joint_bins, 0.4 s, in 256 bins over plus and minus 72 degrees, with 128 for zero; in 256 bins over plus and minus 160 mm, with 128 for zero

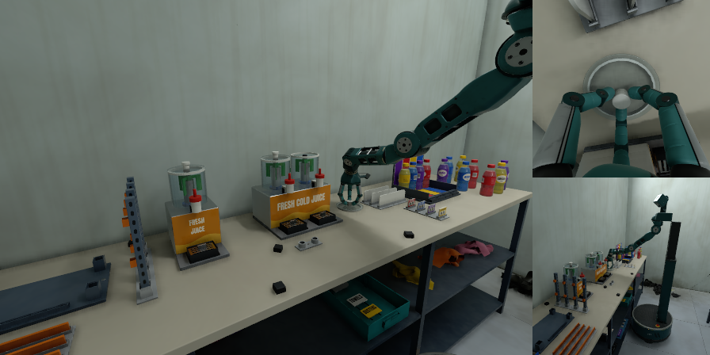R joints -1 42 39 -35 -57 -119, 635 -45 32, 0 0 -100, -68 73 0, 24, tips 0 -20 152, 18 10 152, -18 10 153. Torso joints 715. Base. Camera -160 854 452, 85 -47 -24, -49 -87 -4

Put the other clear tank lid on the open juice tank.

128 127 138 131 121 123 14 128 131 126 123 126 126 132 126 125 128 128 128 128
